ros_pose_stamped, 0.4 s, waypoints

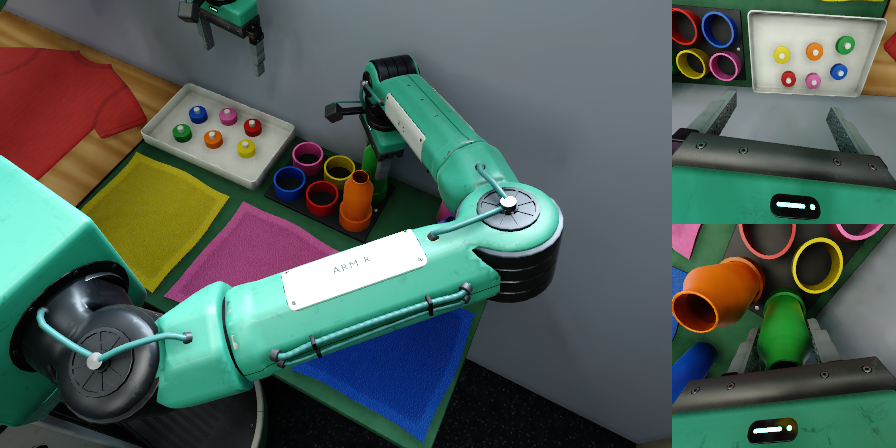R 618 -238 115, 0 2 -100, 63 77 1, 55. L 574 61 254, 0 0 -100, 0 100 0, 110. Base. Camera 76 -476 841, 44 26 -86, 56 -83 4
right_pose: {position: {x: 0.6177, y: -0.2377, z: 0.1146}, orientation: {x: -0.336, y: -0.942, z: -0.008, w: 0.003}}
right_gripper: {position: 0.0553}
left_pose: {position: {x: 0.5744, y: 0.0614, z: 0.2538}, orientation: {x: 0.000, y: -1.000, z: -0.001, w: 0.001}}
left_gripper: {position: 0.1100}
base: {forward: 0.0000, left: 0.0000, turn_left: 0.000}

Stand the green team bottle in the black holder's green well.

right_pose: {position: {x: 0.6173, y: -0.2373, z: 0.1039}, orientation: {x: -0.336, y: -0.942, z: -0.008, w: 0.003}}
right_gripper: {position: 0.0515}
left_pose: {position: {x: 0.5744, y: 0.0616, z: 0.2537}, orientation: {x: 0.000, y: -1.000, z: 0.000, w: 0.001}}
